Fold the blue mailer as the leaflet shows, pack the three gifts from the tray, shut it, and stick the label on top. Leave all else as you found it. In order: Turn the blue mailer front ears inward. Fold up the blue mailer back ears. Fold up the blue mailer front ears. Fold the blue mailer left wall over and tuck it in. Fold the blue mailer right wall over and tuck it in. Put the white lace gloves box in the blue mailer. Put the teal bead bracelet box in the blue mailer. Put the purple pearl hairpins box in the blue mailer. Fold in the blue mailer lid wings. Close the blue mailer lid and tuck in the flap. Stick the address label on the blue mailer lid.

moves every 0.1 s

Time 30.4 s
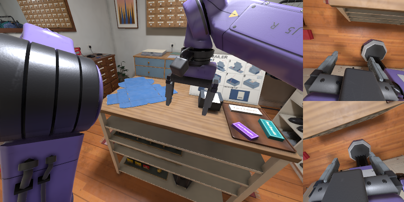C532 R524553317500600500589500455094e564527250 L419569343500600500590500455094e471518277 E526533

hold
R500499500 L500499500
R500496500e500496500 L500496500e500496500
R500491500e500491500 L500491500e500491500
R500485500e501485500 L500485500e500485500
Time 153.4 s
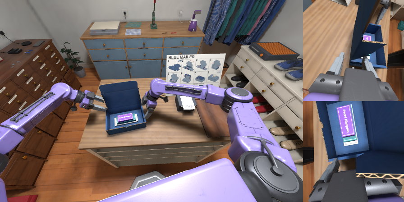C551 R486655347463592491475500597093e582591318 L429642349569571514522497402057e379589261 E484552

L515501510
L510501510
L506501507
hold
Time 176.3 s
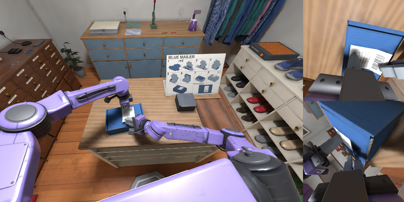C551 R462650328423544546513582444010e587628292 L459654350500600501523501403000e411574286 E484552

R504498481
R506499473
R508503469
R508510470e508508480
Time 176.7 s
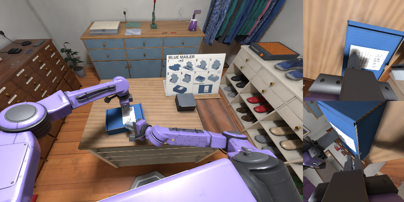C551 R464649319423544546513582444010e590629288 L459654350500600501523501403000e411574286 E484552

R505518478500500500490e506509480
R502524490e502509484
R499524502e499506492 L500504499
R497519511e497503499 L501504495
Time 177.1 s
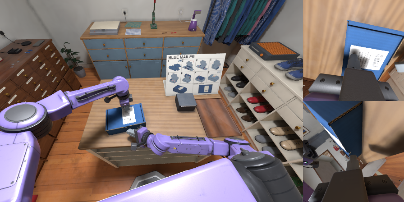C551 R465656313423544546513582444000e591632283 L459654350500600501523501403000e411574286 E484552

R497511513e496501503 L502505490
R498505509e498500503 L504504484
Re499500501 L505505478
L506505473
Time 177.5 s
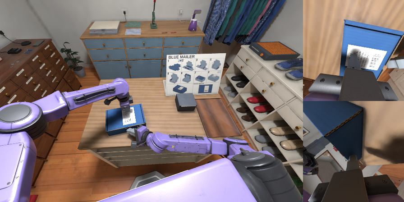C551 R464659316423544546513582444000e590632283 L460654346500600502523502403000e408573284 E484552

L506505470e486497493
L507505469
L507505469
L507505470
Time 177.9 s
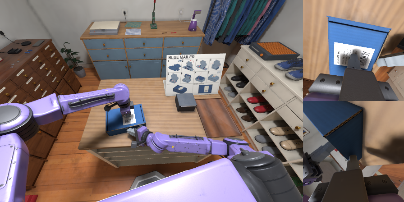C551 R464659316423544546513582444000e590632283 L462655336499600502523502403000e404571282 E484552

L506505472
L505505475
L504505480e495500497
Le496504498
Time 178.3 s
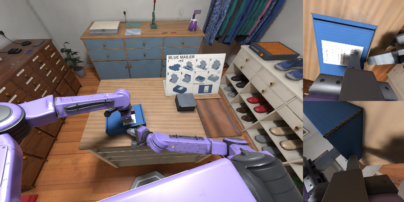C551 R464659316423544546513582444000e590632283 L464655329499600503523503403000e402569281 E484552

L501504492
hold
hold
hold
R506493496500500500510 L500490496
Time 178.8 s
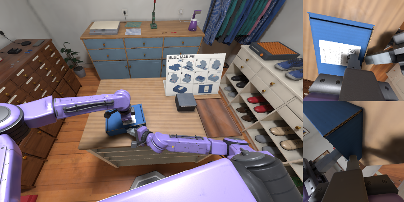C551 R464659316423544546513582444000e590632283 L464655328499600502523502403000e401569281 E484552

R513486491500500500525 L499476496498500499510
R523477492 L494463498499500499509
R530472497500500500528 L487462496499500500525e485482487
R535467505 L473468494
